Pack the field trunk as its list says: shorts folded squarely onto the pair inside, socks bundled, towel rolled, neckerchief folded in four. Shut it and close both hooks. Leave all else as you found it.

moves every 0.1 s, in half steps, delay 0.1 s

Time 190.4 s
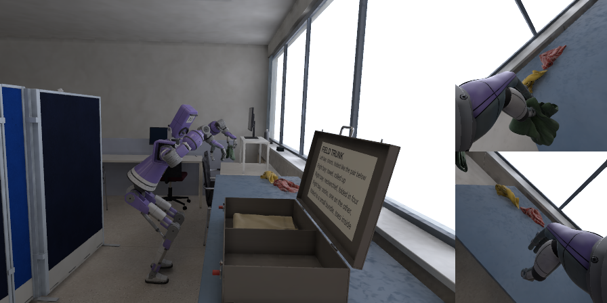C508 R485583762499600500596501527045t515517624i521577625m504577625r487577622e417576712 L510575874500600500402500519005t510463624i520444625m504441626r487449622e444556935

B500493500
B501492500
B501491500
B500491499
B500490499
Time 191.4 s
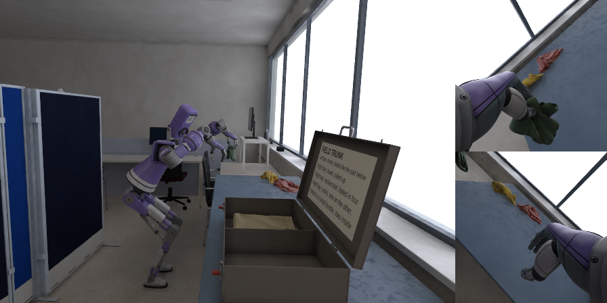C508 R486583751499600500596501527045t515517624i521577625m504577625r487577622e417576702 L511575864500600500402500519005t510463624i520444625m504441626r487449622e445556925

B501483499
B501483499
B501482500
L500500500 B501481500
B501479499
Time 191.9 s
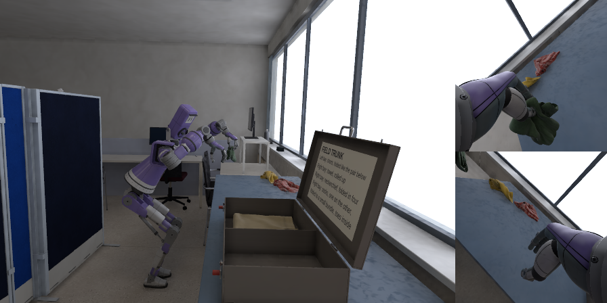C508 R486583742499600500596501527045t515517624i521577625m504577625r487577622e417576693 L511575855500600500402500519005t510463624i520444625m504441626r487449622e446556916

B501478499
B501477500
B501477500
B501476499
B501475499
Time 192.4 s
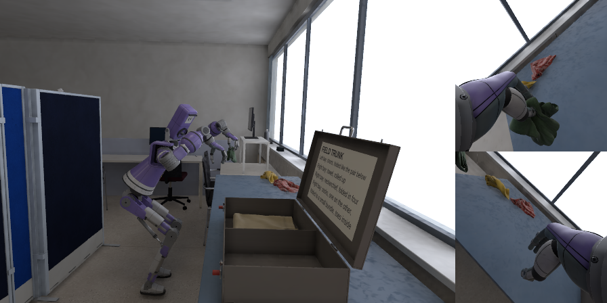C508 R486583730499600500596501527045t515517624i521577625m504577625r487577622e418576682 L512575843500600500402500519005t510463624i520444625m504441626r487449622e447556904

B501474500
B501473500
B501473499
B501472499
B501471499
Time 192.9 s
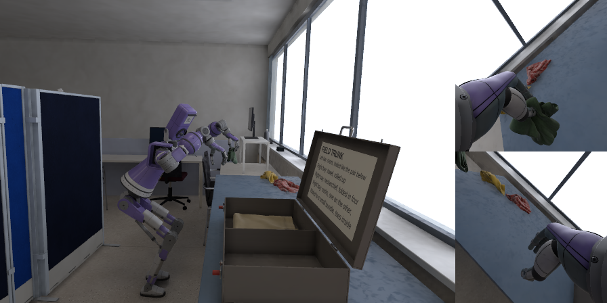C508 R487583716499600500596501526045t515517624i521577625m504577625r487577622e418576668 L513575829500600499402500520005t510463624i520444625m504441626r487449622e448556890

B501470499
B501469499
B501469500
B501468500
B502467499
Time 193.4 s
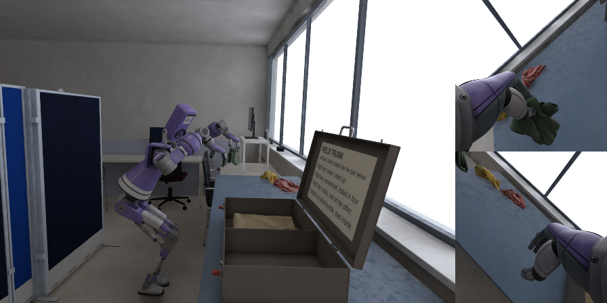C508 R488583700499600500597501526045t515517624i521577625m504577625r487577622e419576652 L514575813500600500402500520005t510463624i520444625m504441626r487449622e449556874

B502466499
B501466499
B501465499
B501465499
B502464500
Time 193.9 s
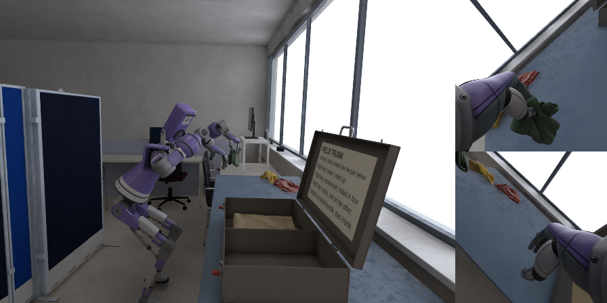C508 R488583682499600500597501526045t515517624i521577625m504577625r487577622e419576633 L515575794500600500402500520005t510463624i520444625m504441626r487449622e450556856

B502464500
B502463499
B501462499
B501462499
B501462499
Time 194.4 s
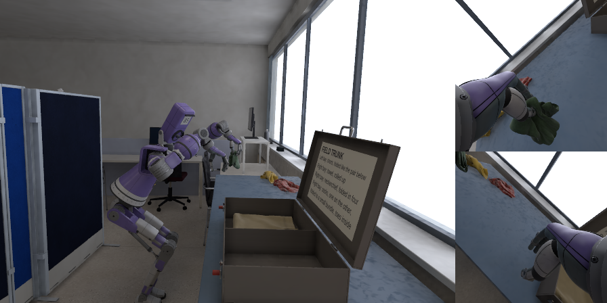C508 R489583662499600500597501526045t515517624i521577625m504577625r487577622e420576614 L516575774500600499402500520005t510463624i520444625m504441626r487449622e451556836

B502462499
B502461499
B502460499
B502459499
B501460499
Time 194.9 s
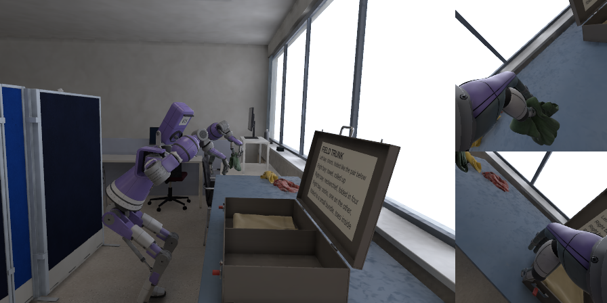C508 R490583641499600500597501525045t515517624i521577625m504577625r487577622e420576593 L517575753500600499402500521005t510463624i520444625m504441626r487449622e453556815

B501459499
B502459499
B502458499
B502458499
B502458499
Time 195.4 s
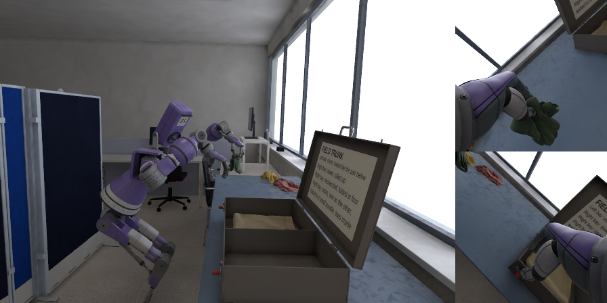C508 R490583619499600500597501525045t515517624i521577625m504577625r487577622e421576571 L518575731500600500402500521005t510463624i520444625m504441626r487449622e454556793

B502457499
B501458499
B501458499
B502458499
B502458499
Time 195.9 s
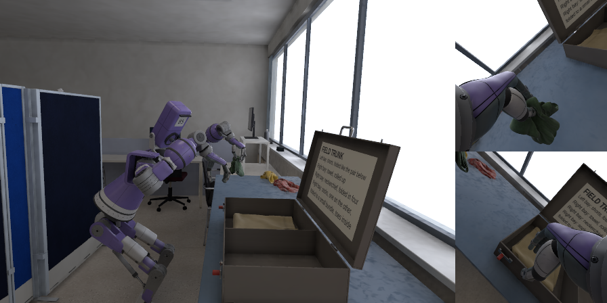C508 R491583596499600500597501525045t515517624i521577625m504577625r487577622e421576548 L519575708500600500402500522005t510463624i520444625m504441626r487449622e455556770

B502456499
B502456499
B502457499
B502457499
B502457499
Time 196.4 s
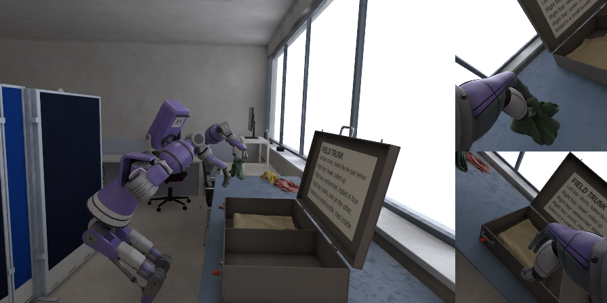C508 R491583572499600500597501524045t515517624i521577625m504577625r487577622e422576525 L520575684500600500402500522005t510463624i520444625m504441626r487449622e456556747

B502457499
B501457499
B501458499
B502458500
B502458500
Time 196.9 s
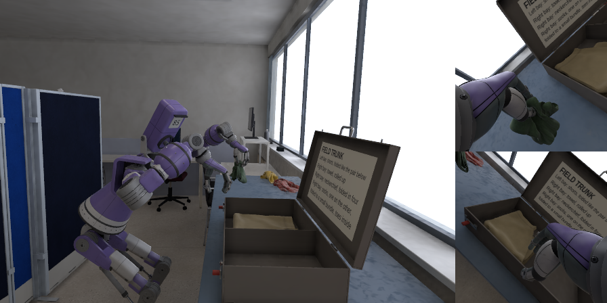C508 R491583549499600500597501524045t515517624i521577625m504577625r487577622e422576502 L520575661500600500403500522005t510463624i520444625m504441626r487449622e457556724

B502457499
B502458498
B502459499
B501459499
B501459499
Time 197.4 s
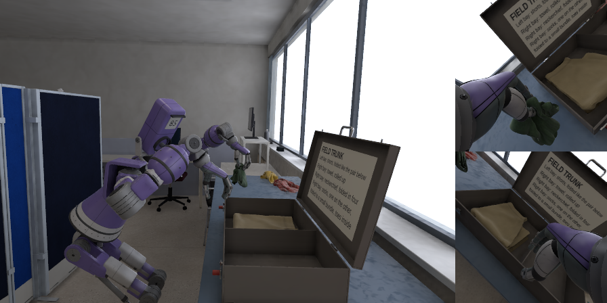C508 R492583526499600500597501524045t515517624i521577625m504577625r487577622e422576480 L521575638500600500403500523005t510463624i520444626m504441626r487449622e458556701

B502460499
B502459499
B502460499
B502460499
B502460500
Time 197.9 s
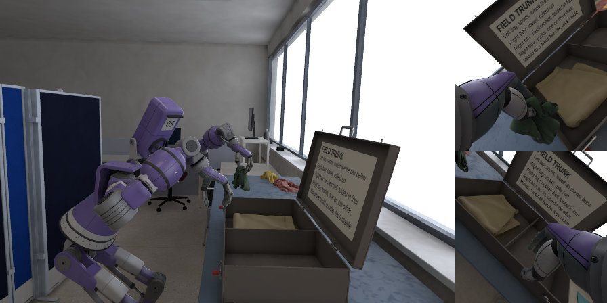C508 R492583504499600500597501523045t515517624i521577625m504577625r487577622e422576458 L522575616500600500403500523005t510463624i520444626m504441626r487449622e459556680

B501461500
B501461499
B501461499
B502462499
B502463499
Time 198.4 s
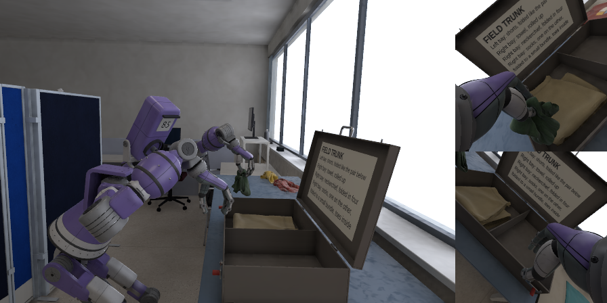C508 R492583483499600500597501523045t515517624i521577625m504577625r487577622e422576437 L522575595500600500403500523005t510463624i520444626m504441626r487449622e459556658

B502463499
B501465499
B501465499
B501466499
B502465500
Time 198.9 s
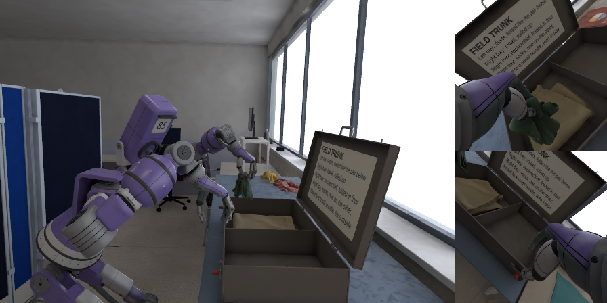C508 R492583463499600500597501523045t515517624i521577625m504577625r487577622e422576418 L523575575500600500403500524005t510463624i520444626m504441626r487449622e460556639

B502466500
B501467499
B501468499
B501468499
B501470499
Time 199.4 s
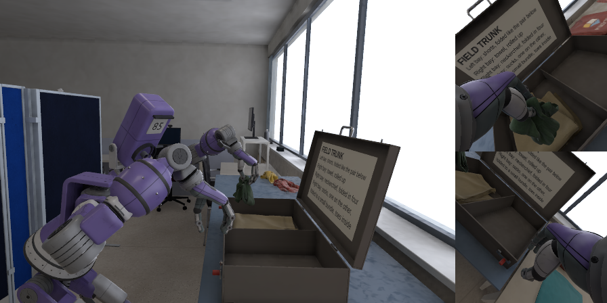C508 R492583445499600500597501522045t515517624i521577625m504577625r487577622e422576400 L523575557500600499403500524005t510463624i520444626m504441626r487449622e461556621

B501470499
B502470500
B502471500
B501473499
B501474499
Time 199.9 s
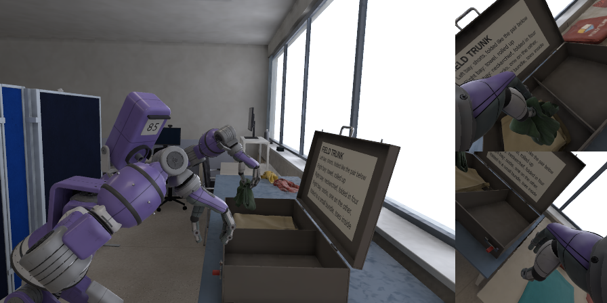C508 R493583429499600500598501522045t515517624i521577625m504577625r487577622e422576384 L523575540500600500403500524005t510463624i520444626m504441626r487449622e461556605

B501474499
B501474500
B501476500
B501477499
B501478499
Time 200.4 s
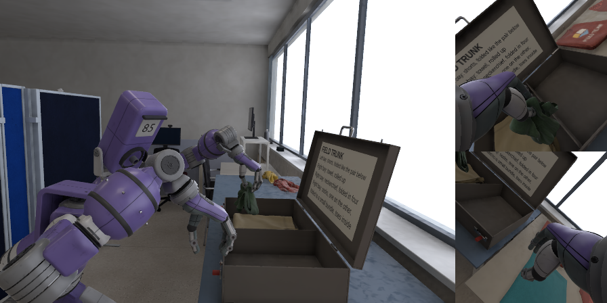C508 R492583415499600500598501522045t515517624i521577625m504577625r487577622e422576370 L523575526500600500403500524005t510463624i520444626m504441626r487449622e461556591

B501478500
B501479500
B500480499
B500482499
B501482500
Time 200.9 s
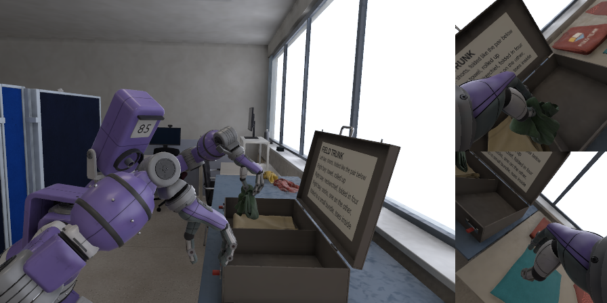C508 R492583404499600500598501522045t515517624i521577625m504577625r487577622e421576358 L524575515500600500403500524005t510463624i520444626m504441626r487449622e462556579

B501483500
B501484500
B501485499
B501486499
B500487500
